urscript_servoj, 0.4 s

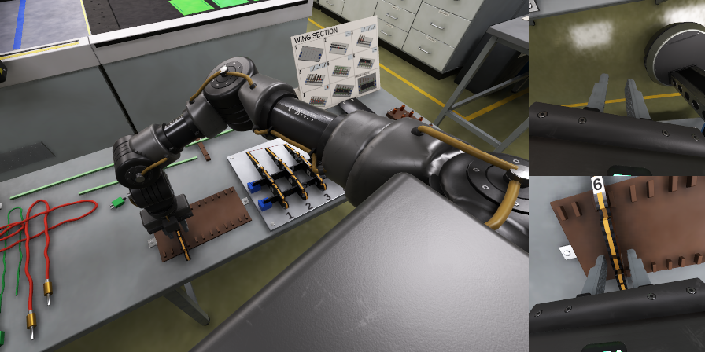R joints 81 5 -112 82 -67 -5 -2, 503 -56 875, 0 0 -100, -19 -98 0, 32. L joints 99 72 -118 123 -72 -8 -72, 367 448 973, 0 0 -100, -53 -85 0, 26. Torso joints 839. Base. Camera 108 -47 1527, 48 -39 -79, -63 -78 0
servoj([1.4183, 0.0791, -1.9484, 1.4256, -1.1661, -0.0928, -0.0267]) # right
rq_move(182) # right
servoj([1.7274, 1.2487, -2.0543, 2.1531, -1.2598, -0.1402, -1.2557]) # left
rq_move(194) # left
set_torso([0.839])
set_base([0.000, 0.000, 0.0000])

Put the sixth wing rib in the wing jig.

servoj([1.4183, 0.0807, -1.9484, 1.4288, -1.1658, -0.0944, -0.0255]) # right
rq_move(250) # right
set_base([0.000, 0.000, -0.0001])
